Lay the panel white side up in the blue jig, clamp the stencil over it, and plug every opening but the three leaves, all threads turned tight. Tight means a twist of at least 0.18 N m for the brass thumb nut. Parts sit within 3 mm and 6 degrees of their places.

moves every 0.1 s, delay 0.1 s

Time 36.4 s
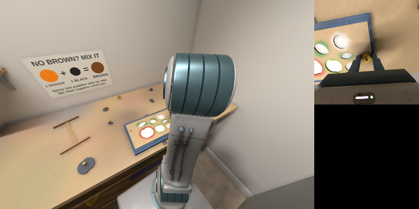C540 R530626364500600500586500551037e518522289 E469540

R500500500500446499500
R500500500500447499500
R500500500500447500500
R500500500500447500500
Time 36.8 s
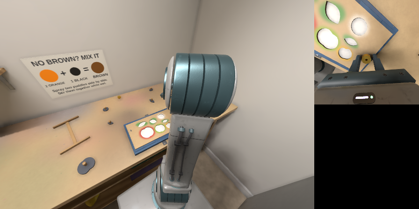C540 R530626364500600500525500597037e518522289 E469540

R500501500500447499500
R500500500500447499500
R500500500500447500500
R500500500500447500500
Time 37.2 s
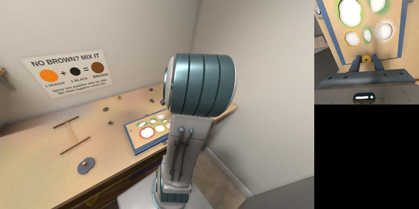C540 R530626364500600500448500586037e518522289 E469540

R500500500500447500500
R500500500500447499500
R500500500500447499500
R500500500500447500500
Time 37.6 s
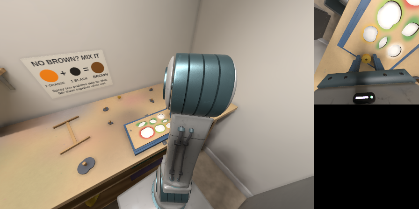C540 R530626364500600500403500524037e518522289 E469540

R500500500500447500500
R500500500500447499500
R500500500500447499500
R500500500500447500500
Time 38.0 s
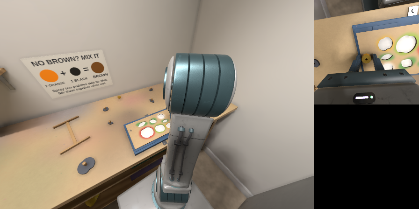C540 R530626364500600500415500448037e518522289 E469540

R500500500500447500500
R500500500500446500500
R500500500500446500500
R500500500501447500500
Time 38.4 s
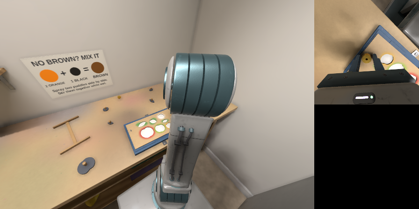C540 R530626364500600500478499402037e518522289 E469540

R500500500501447499500
R500500500500451499500
R500500500500469500500
R500500500500489500500
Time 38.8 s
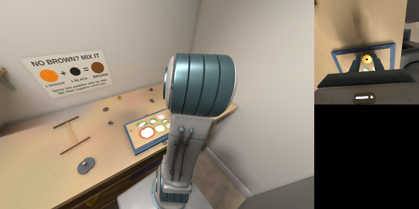C540 R530626364500600500548500413037e518522289 E469540

R500500500500498500500
R500500501500500500463
hold
hold
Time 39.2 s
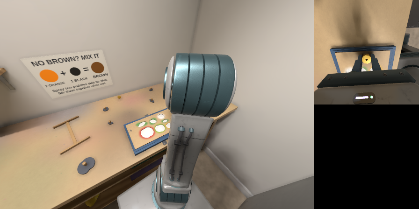C540 R530626364500600499552500415025e518522289 E469540

hold
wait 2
R500499501501522500500
R500499501500544500500
R500499501500553500500
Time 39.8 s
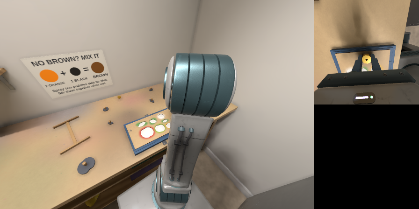C540 R530626364500600500549500413025e518522289 E469540

R500499501501553500500
R500499501500554501500
R500499501500554501500
R499499501501553500500
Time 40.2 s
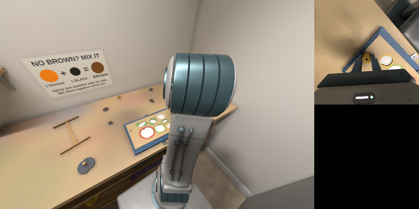C540 R530626364500600499465499406025e518522289 E469540

R499499501500553500500
R499499501500553501500
R499499501501553501500
R499499501501553501500
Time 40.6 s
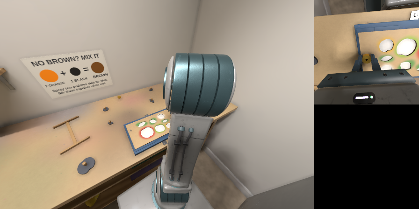C540 R530626364500600499409500459025e518522289 E469540

R499499501500554501500
R499499501500554501500
R499499501501553501500
R499499501501553501500
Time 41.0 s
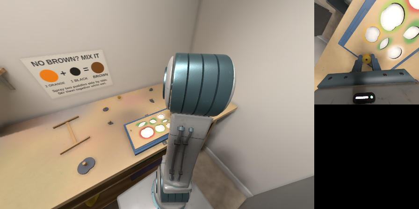C540 R530626364500600499407501536025e518522289 E469540

R499499501501553501500
R499499501501553501500
R499499501501553501500
R499499501501554501500
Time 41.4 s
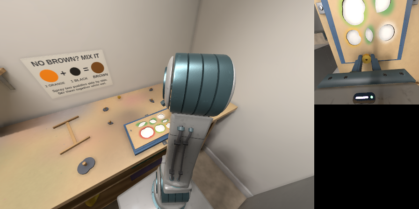C540 R530626364500600499460501592025e517522289 E469540

R499499501501554501500
R499499501501553501500
R499499501501553501500
R499499501501553500500
